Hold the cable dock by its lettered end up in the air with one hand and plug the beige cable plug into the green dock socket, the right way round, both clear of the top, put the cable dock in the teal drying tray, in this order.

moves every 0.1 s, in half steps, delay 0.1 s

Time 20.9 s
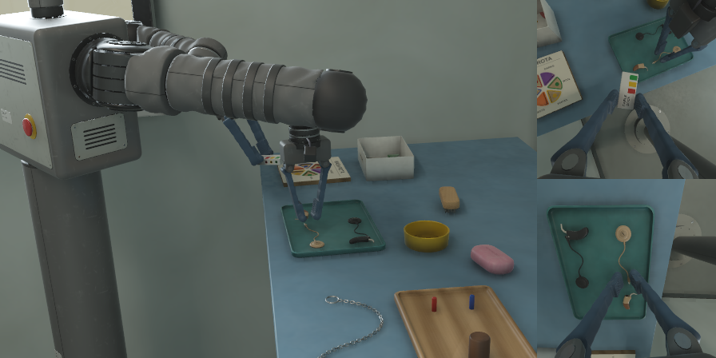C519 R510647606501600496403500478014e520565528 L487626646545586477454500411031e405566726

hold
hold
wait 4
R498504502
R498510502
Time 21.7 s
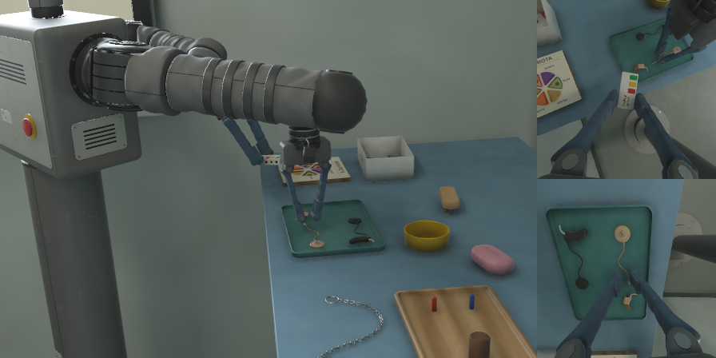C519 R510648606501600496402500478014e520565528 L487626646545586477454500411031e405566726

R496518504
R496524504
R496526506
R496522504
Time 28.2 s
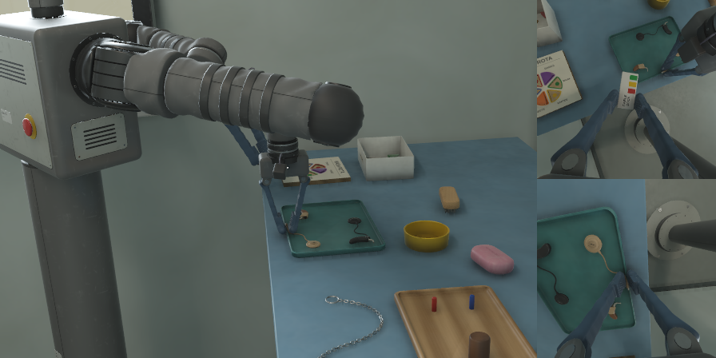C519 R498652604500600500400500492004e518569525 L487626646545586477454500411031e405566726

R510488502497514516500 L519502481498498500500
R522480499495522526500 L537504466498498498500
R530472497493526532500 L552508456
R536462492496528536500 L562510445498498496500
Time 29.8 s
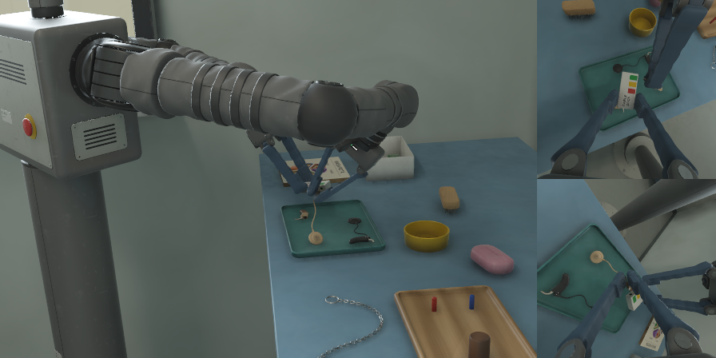C519 R513633603440577521433437538004e515566516 L509633617551583475457499410031e428575701

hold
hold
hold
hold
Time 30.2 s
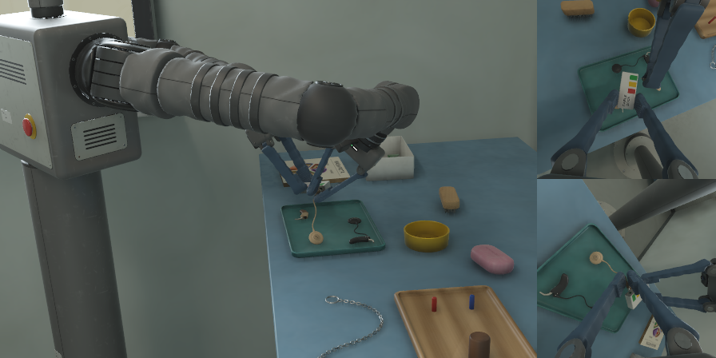C519 R513633603440577521433437538004e514566516 L509633617551583475457499410031e428575701

hold
hold
R500500500500494510500
R500498500501488522500
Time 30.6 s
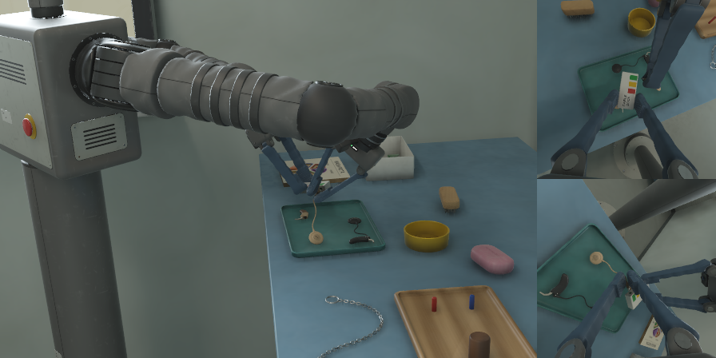C519 R513633602438575520434435537004e515567516 L509633617551583475457499410031e428575701

R500498502501484530500
R500498504501484532500
R500496504501484532500 L500500500
R500496502501484530500
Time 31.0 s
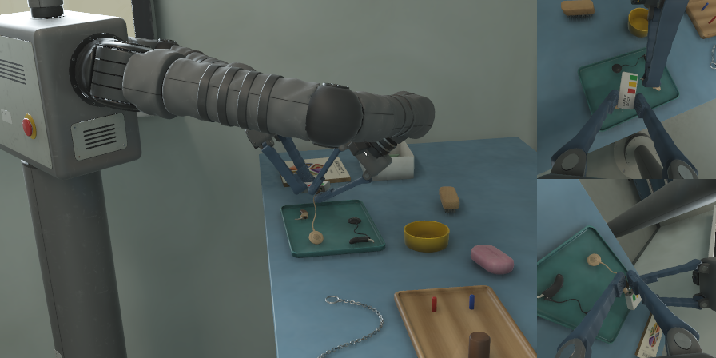C519 R513633603423562514444423531004e518570526 L509633617551583475457499410031e428575701

R500496502501488522500
hold
hold
hold
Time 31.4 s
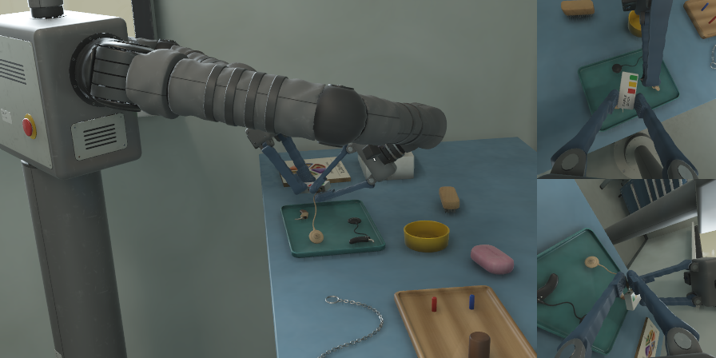C519 R513632603418556511449419528004e520571531 L509633617551583475457499410031e428575701

hold
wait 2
R500500500500500502500
R500500502500500504500
R502500506
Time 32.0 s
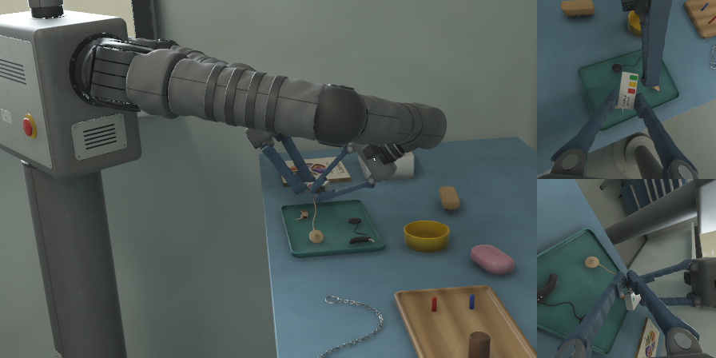C519 R513632603417555511450418528004e520571532 L509633617551583475457499410031e428575701

R502500508502502502500
R505502512508510498500
R505502514512520493500
R505502514512518493500
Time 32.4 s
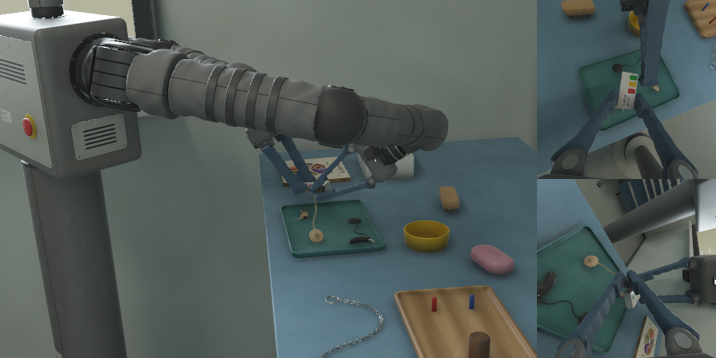C519 R514633605418555517450418528004e519572530 L510633617551583475457499410031e428575701

R507500514
R507500516
R507498514500502500500
R507498512
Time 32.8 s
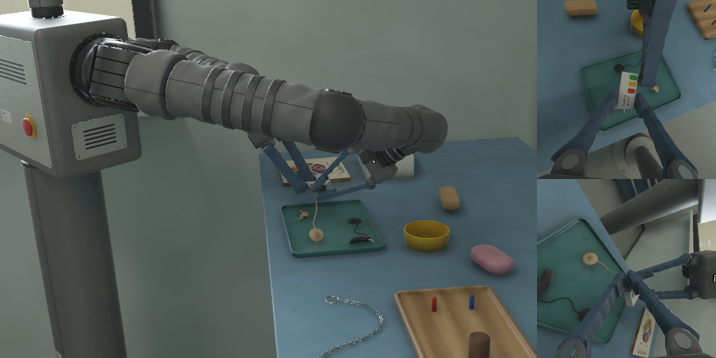C519 R514633606420556522450418528004e519573528 L510633618551583476459500409031e428575702

hold
hold
R502498506
hold
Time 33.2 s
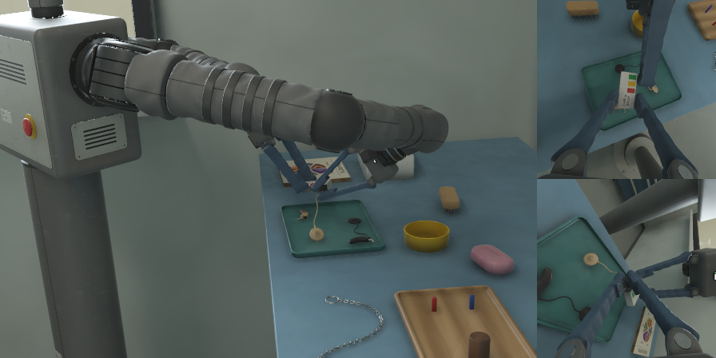C519 R515633607420556522451418528004e519573528 L510633618551583477459500409031e428575702

hold
hold
hold
hold
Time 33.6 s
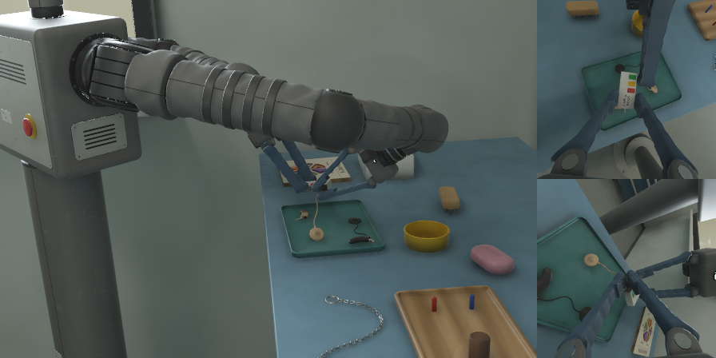C519 R515633607420556522451418528004e519573528 L510633618551583477459500409031e428575702

hold
R502498504500496500500
R504498504500492502500
R504498504498490502500
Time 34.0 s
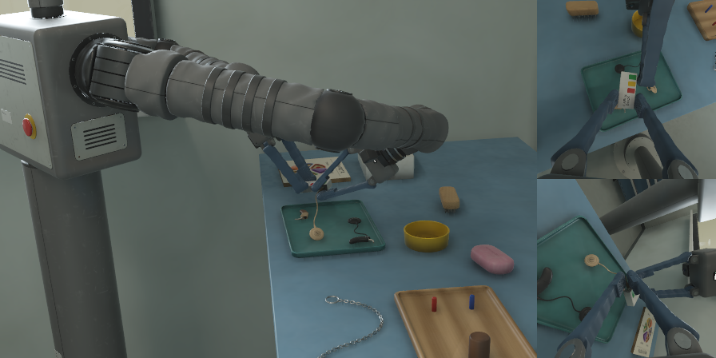C519 R515633607419555520451417527004e519573530 L510633618551583477459500409031e428575701

R504498506498488502500
R504498504498488502500
R504498504498488502500
R504498504498488502500
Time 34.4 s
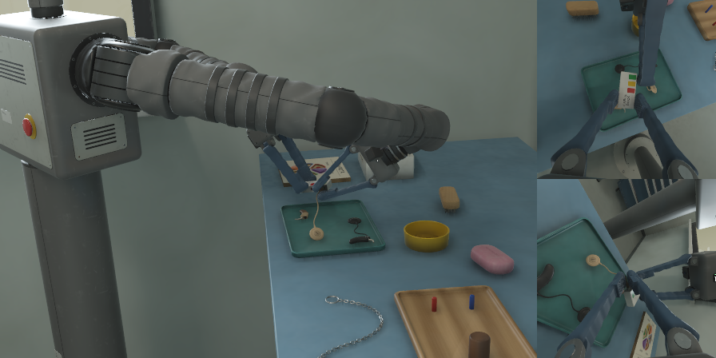C519 R515633607417554514450417526004e520573534 L510633618551583477459500409031e428575701

R504498504498488502500
hold
hold
hold
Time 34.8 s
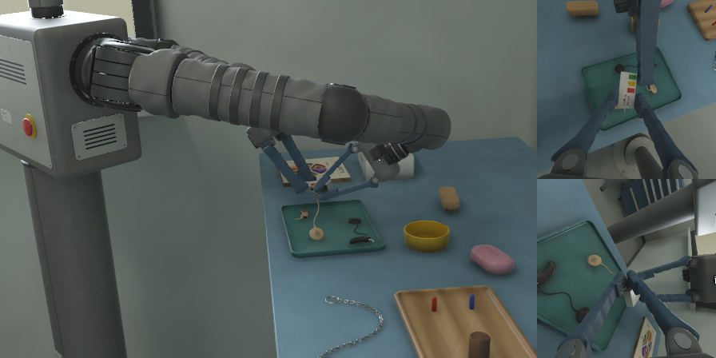C519 R515633606416553509450417524004e521572538 L510633618551583476459500409031e428575701

hold
R504498506502498498500
R504498504504498498500
R504498504506498498500
R504498504506498498500
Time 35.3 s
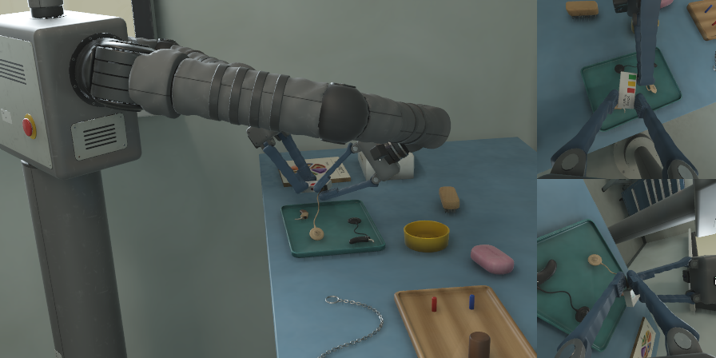C519 R515633606416554509449417522004e521572538 L510633618551582476459500409031e428575701

R502502504 L494506490
R502508502 L494512490
R500518500 L494520490
R500524500500502500500 L496528492
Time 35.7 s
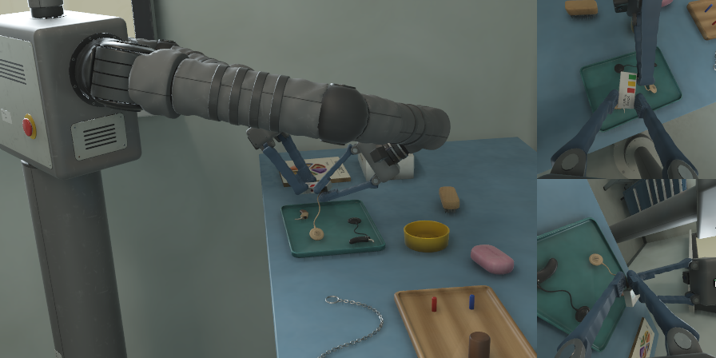C519 R515635606416554509448417520004e521573538 L510635618551582476459500409031e428576701

R500528500 L496532492
R500528498500504500500 L496530494
R498524498 L496526494
R500520498 L498520496
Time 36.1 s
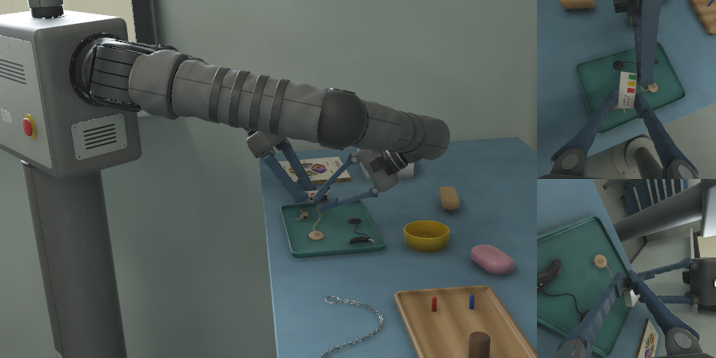C519 R515640606416554510449417522004e521575538 L510640617551582475458499409031e427579701

R500512500 L498514496
hold
L498502498
hold
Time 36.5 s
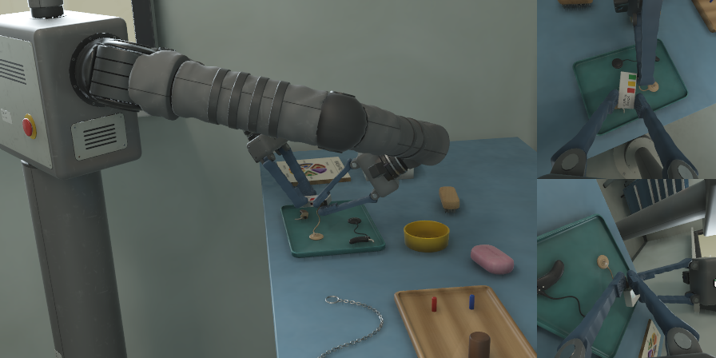C519 R515641605417554510449417522004e521576538 L510641617551582475457499410031e427580701

hold
hold
hold
R502498502500500500505
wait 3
R500500500
hold
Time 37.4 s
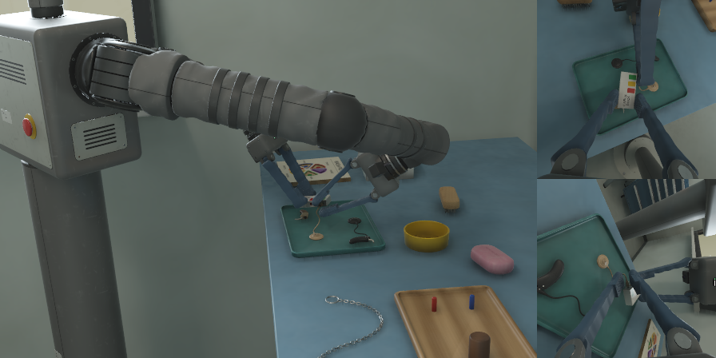C519 R515641606417554510449417522011e521576538 L509641617551583475457499410031e427580701

R500500498
R500500494
R500498492
hold
hold
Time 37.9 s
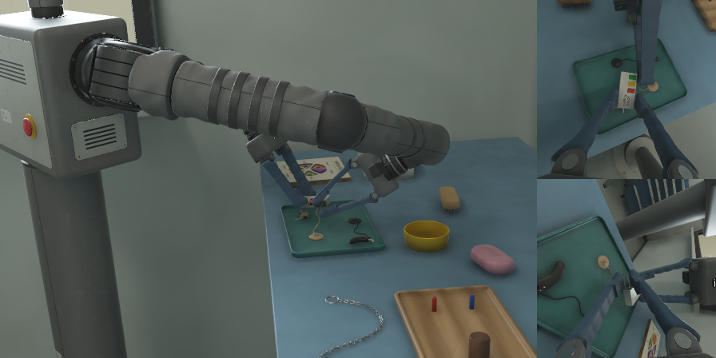C519 R515641605417554510449417522011e520576537 L509641617551583475457499410031e427580701

R500500500
R500500500500500500495
hold
hold
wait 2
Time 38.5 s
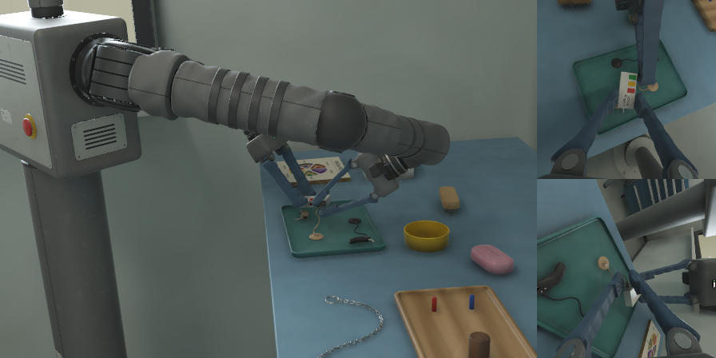C519 R515641605417554510449417522005e520576537 L509641617551583475457499410031e427580701

hold
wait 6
R502498500504498498500 L500498500
R504494500508494496500 L500494500
R504490502 L500490500
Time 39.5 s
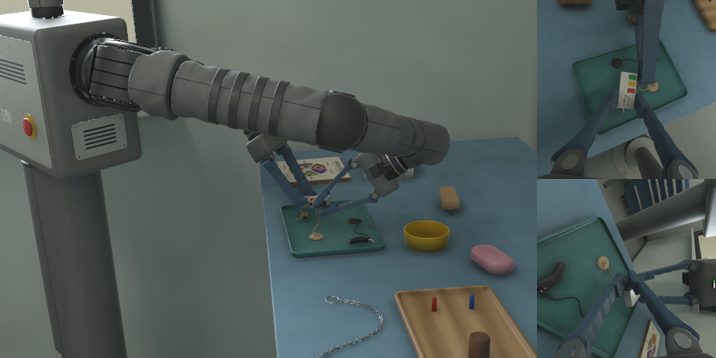C519 R515640605417555510447417518005e520575537 L509641617551582475457499410031e427580701

R504486506 L500488500
R504488508 L500490500
R504490508 L498492498
R506492510
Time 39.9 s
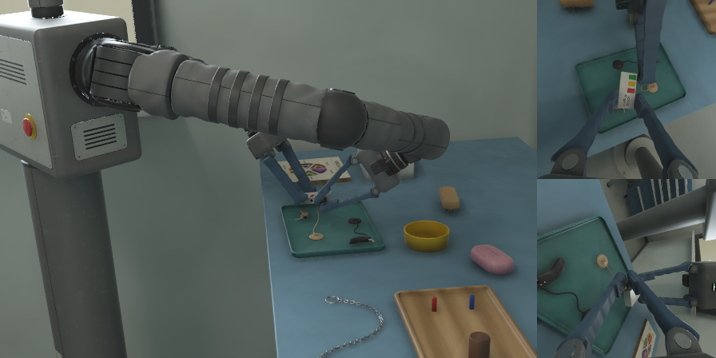C519 R515639605417555510447417517005e521574537 L510639618551583476458499409031e428579701

R506494510 L498498496
R507496512
R506498510
hold
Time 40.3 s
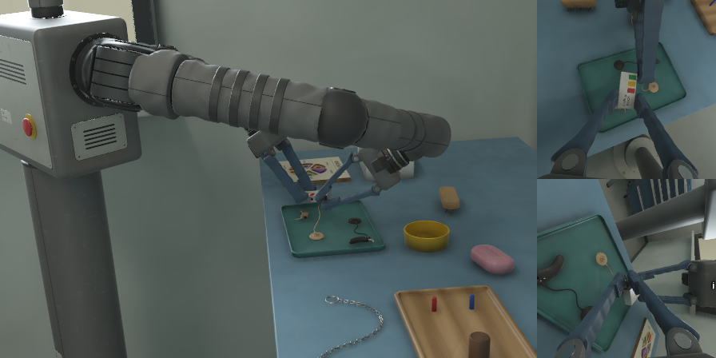C519 R516638606417555510447417518005e521574538 L510639618551583476459500409031e428579701

hold
R502498506
hold
hold
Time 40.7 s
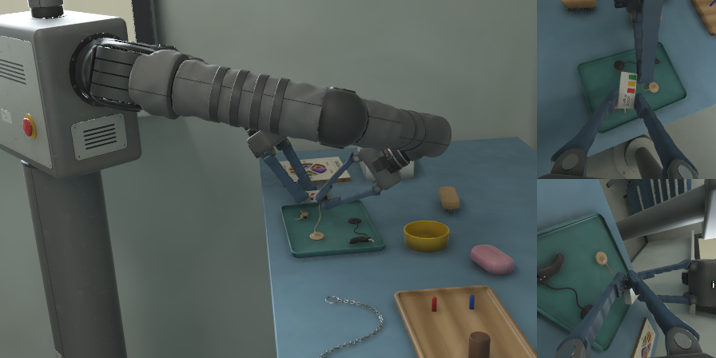C519 R516638606417555510447417518005e521574539 L510639618551583476459500409031e428579701

R500498500500502500500
R498498496
R496500494
R498500496500502502500
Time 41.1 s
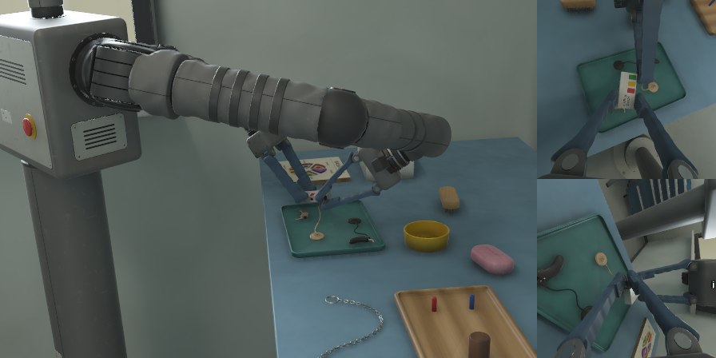C519 R516638606417555510447417518005e521574537 L510639618551583476458499409031e428579701

R498500498
R500500500500502500505
hold
hold
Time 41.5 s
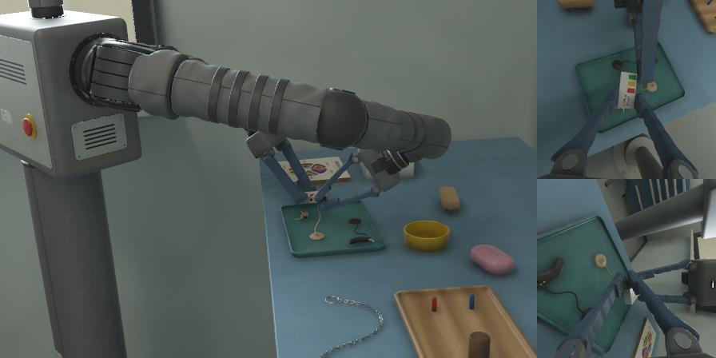C519 R516638606417555511447417519009e521574537 L509639617551583475457499410031e428579701

hold
R500500500
R498500498
R494502496
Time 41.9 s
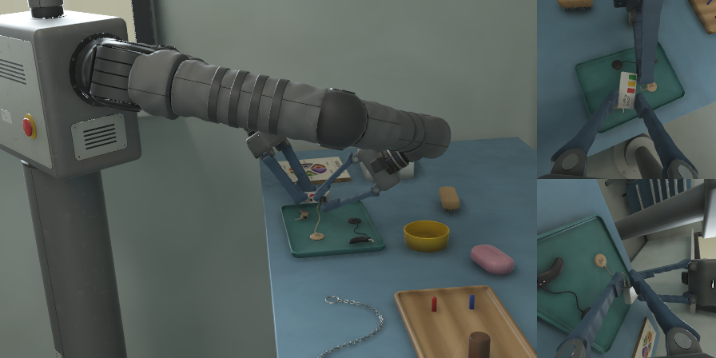C519 R516638605417555511447417519011e521574537 L509639617551583475457499410031e428579701

R492502494
R492504494 L500500500
hold
hold
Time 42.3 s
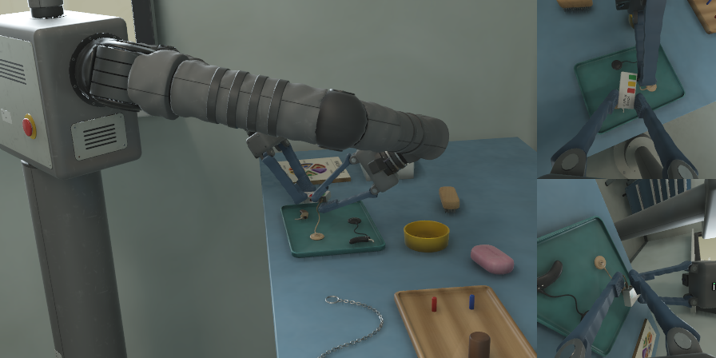C519 R514639605417555511447417519011e520574535 L509639617551583475457499410031e428579701

hold
R500500498
hold
hold
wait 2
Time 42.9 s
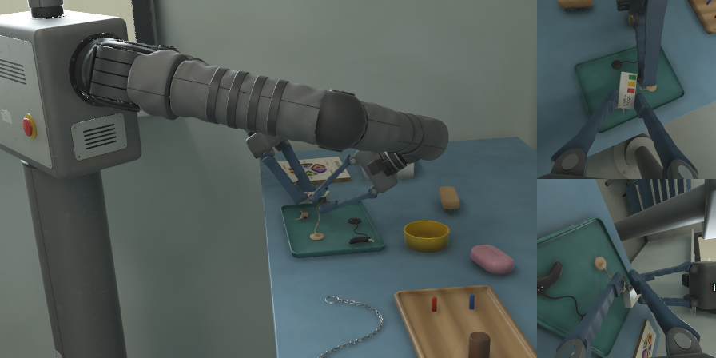C519 R514639604417555511447417519011e520574535 L509639617551583475457499410031e428579701

R500502500500498500489
hold
hold
hold
hold
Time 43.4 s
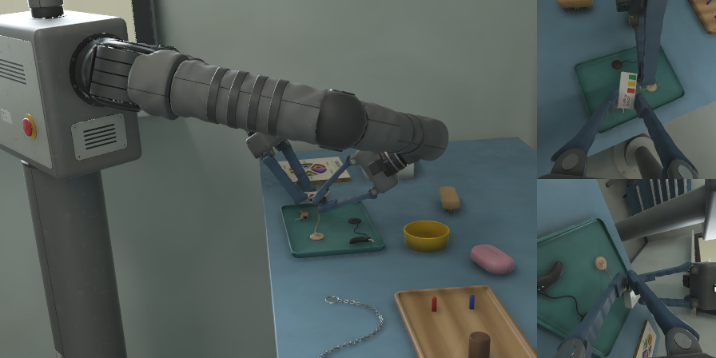C519 R514639604417555510447417518004e520575535 L509639617551583475457499410031e428579701

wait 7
R500498500498500502500
R502498502496500502500
hold
R502498504
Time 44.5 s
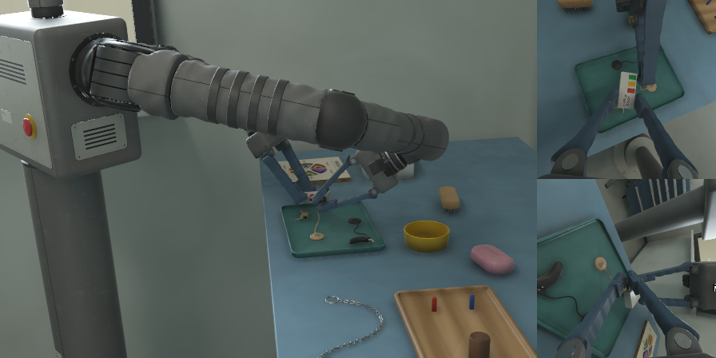C519 R514639604417554509448417519004e521575537 L509639617551583475457499410031e428579701

R504498506
R504498508500500500500
R506498510
R506496510
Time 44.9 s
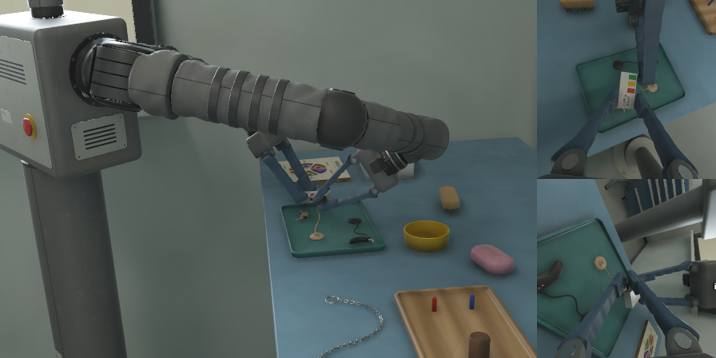C519 R515639605417554509448417520004e521575538 L510639618551582476458499409031e428579701

R507496512
R507496512
hold
hold
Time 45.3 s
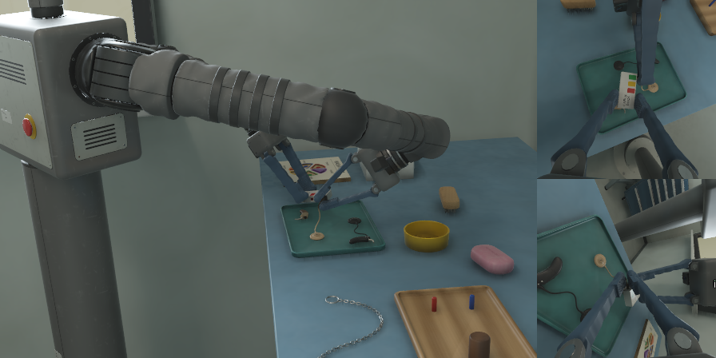C519 R515639606416554508448417520004e521575539 L510639618551582476459500409031e428579701

hold
R502498502
R500500498500502500500
R498500496
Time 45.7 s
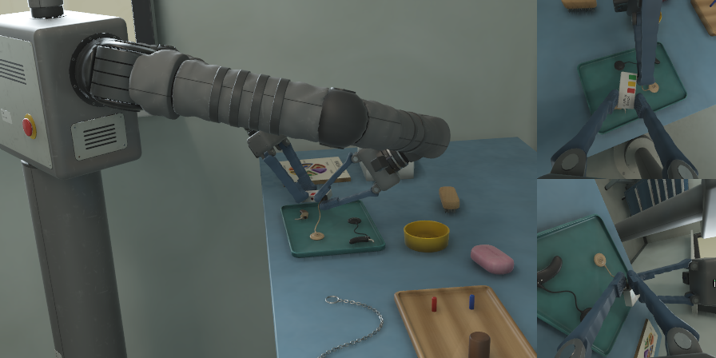C519 R515639606416554509448417520004e521575539 L510639618551582476458499409031e428579701

R496500494500504500500
R496500494
hold
hold
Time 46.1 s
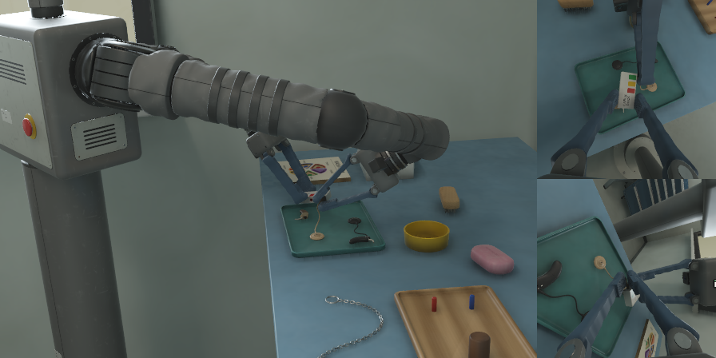C519 R514639605417554510448417521004e521575537 L509639617551582475457499410031e428579701

hold
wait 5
R500500500500500500510
hold
hold
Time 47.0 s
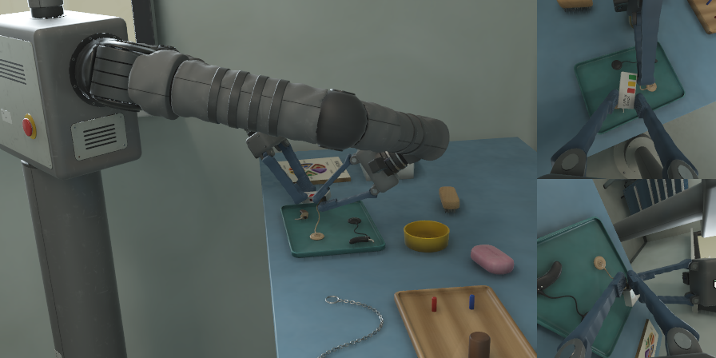C519 R514639605417554510449417521010e521575537 L509639617551583475457499410031e428579701

hold
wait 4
R514490495
R528480489 L502500500
R547464476 L510506504500500504500
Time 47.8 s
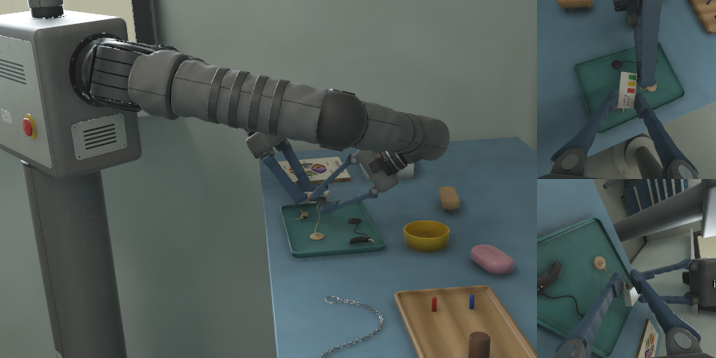C519 R516637604417554510449417521016e521574537 L509639617551583475457499410031e428579701

R559456463 L520514505500500508500
R566450451 L530526509503500512500
R564448447 L534536511503500514500
R558450446 L530540509503500514500
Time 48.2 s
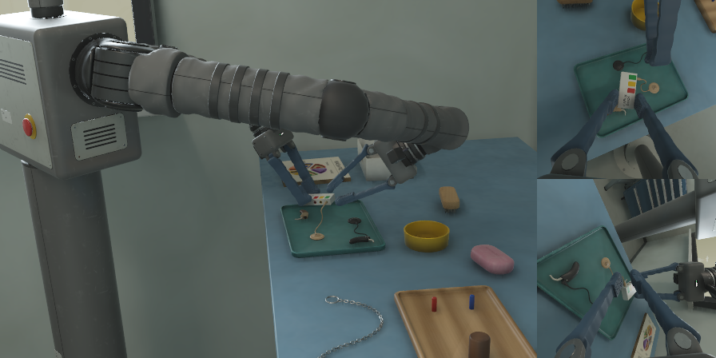C519 R526630598417554510449417521016e522568537 L513642618546585476457498410031e430579697

R550456448 L522542507501500514500
R542464454 L512536503501500512500
R532470463 L506530504500500508500
R523478473 L502522502
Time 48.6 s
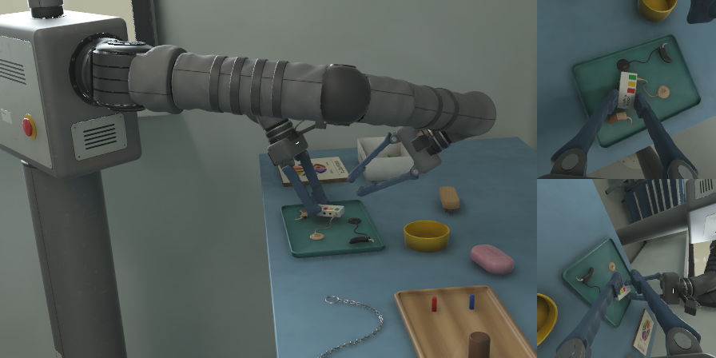C519 R535622588417554511449417521016e522563537 L517649619538589476457494410031e432580692

R513486483 L500514502
R508494492 L500508500
hold
R500500498
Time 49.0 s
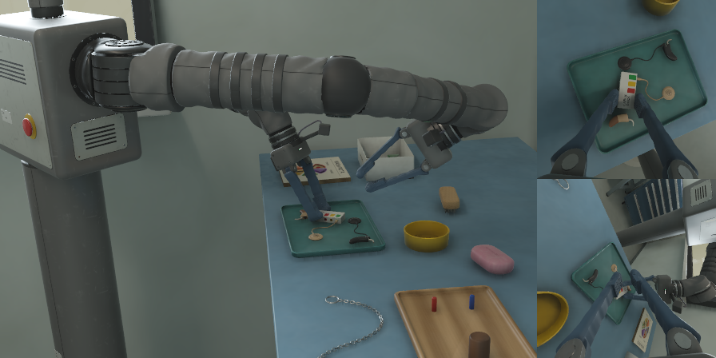C519 R537620586417554510449417521016e523561538 L517651619538589476457494410031e432581692

hold
hold
L500500500500500502511
hold
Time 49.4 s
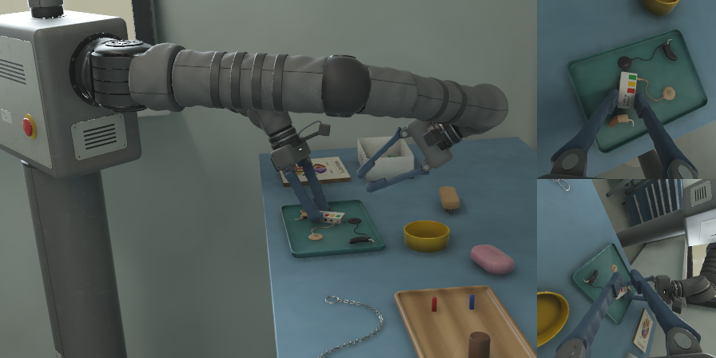C519 R537620586417554510449417521016e523561538 L517651619538589476457494410031e432581692

hold
hold
hold
hold
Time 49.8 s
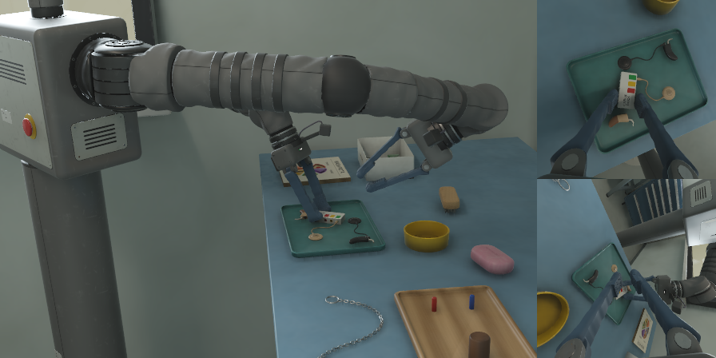C519 R537620586417554510449417521016e523561538 L517651619537590476457494410042e433581692

L500498500
L500492502
L500480502
L496462504
L490444508
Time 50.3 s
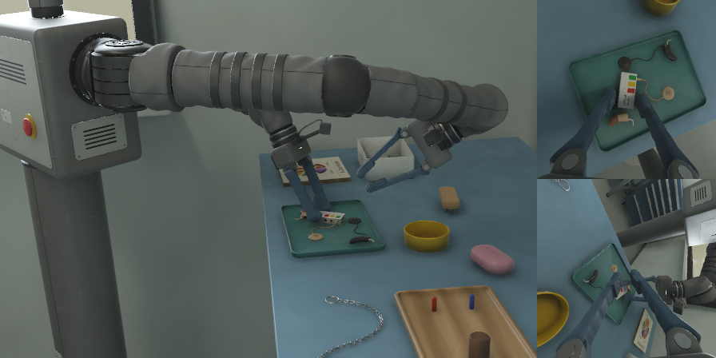C519 R537620586417554510449417521016e523561538 L517649619537590476457494410042e433579692

L481428517
L473420523
L465418530500500500500
L457422536
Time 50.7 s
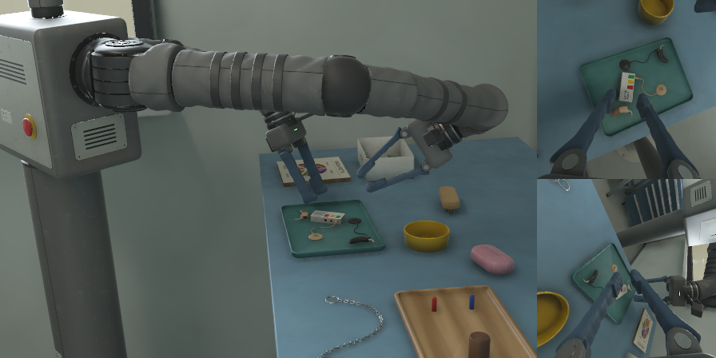C519 R537620586417554510449417521016e523561538 L513635623538589476457494410042e431571699

L454428540
L452432540
L459448534
L473464523
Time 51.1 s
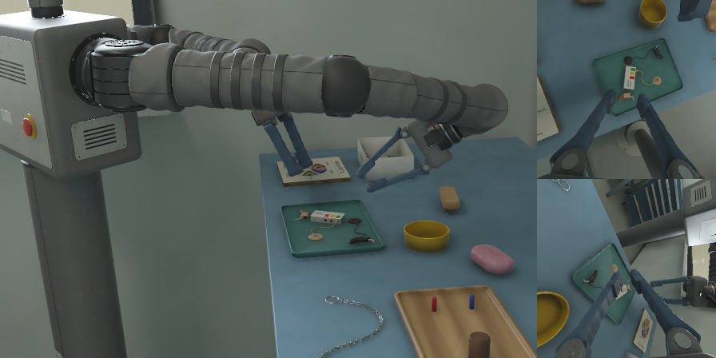C519 R537620586417554510449417521016e523561538 L505623630538589477457495410042e425564708

L485482513
hold
hold
hold
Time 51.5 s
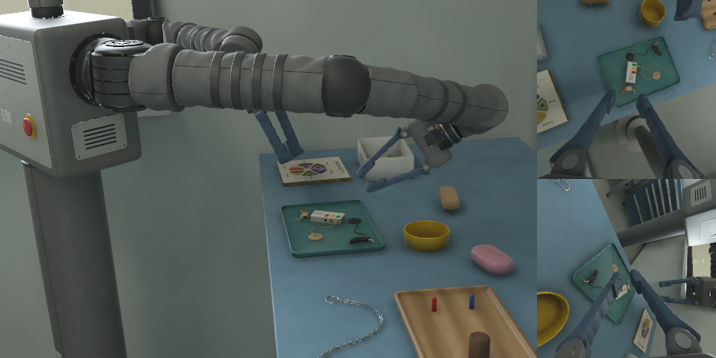C519 R537620586417554510449417521016e523561538 L503621632538590476457494410042e424562710

hold
hold
hold
hold
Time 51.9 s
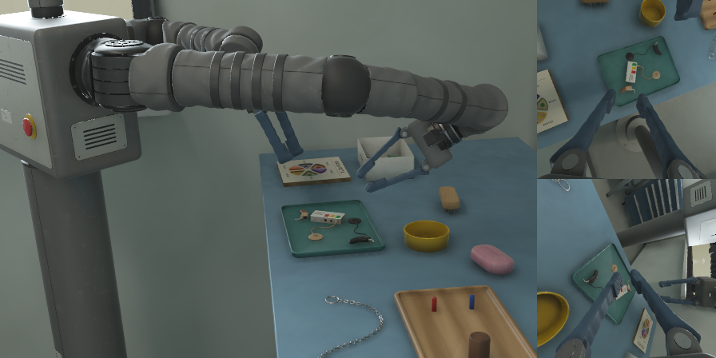C519 R537620586417554510449417521016e523561538 L503621632538590476457494410042e424562710

hold
hold
hold
hold
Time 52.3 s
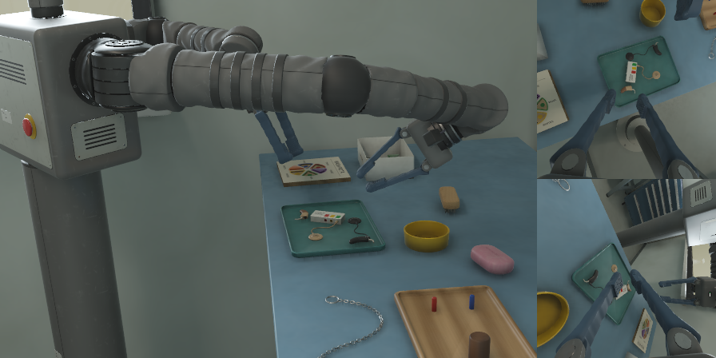C519 R537620586417554510449417521016e523561538 L503621632538590476457494410042e424562710

done
